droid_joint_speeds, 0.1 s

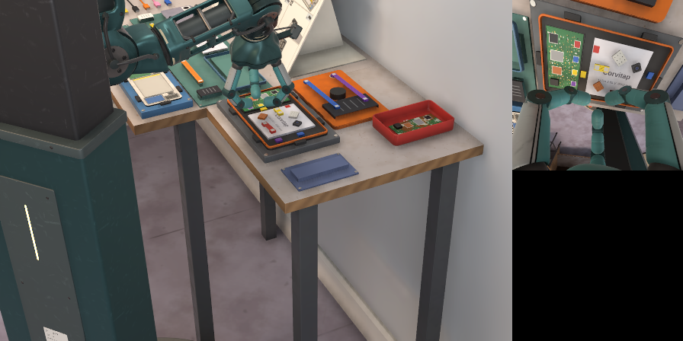R joints 39 -9 111 38 -88 113, 333 -116 55, 0 0 -100, -85 -53 0, 24, tips 0 -20 137, 18 10 137, -17 10 137. Torso joints 770. Base. Camera -898 -745 836, 74 38 -56, 44 -90 -4

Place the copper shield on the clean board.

[0.01, 0.03, -0.43, 0.04, 0.31, -0.28, 0.84, 0.000, 0.000, 0.000, 0.000, 0.000, 0.000, 0.000, 0.000, 0.000, 0.000, 0.000, 0.000, 0.00]
